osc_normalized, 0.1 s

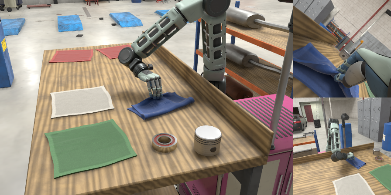R 618 140 924, -17 48 -86, -29 81 51, 0, tips 14 29 104, 18 42 105, 3 39 106, -11 38 102, -23 40 92. Camera 945 1111 1410, -25 -87 -44, -96 28 -1

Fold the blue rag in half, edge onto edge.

[0.008, -0.026, -0.014, 0.000, 0.000, 0.000, 1.00, 0.000, 0.000, 0.000, 0.000, 0.000, 0.000, 0.000, 0.000, 0.000, 0.000, 0.000, 0.000, 0.000, 0.000, 0.000]
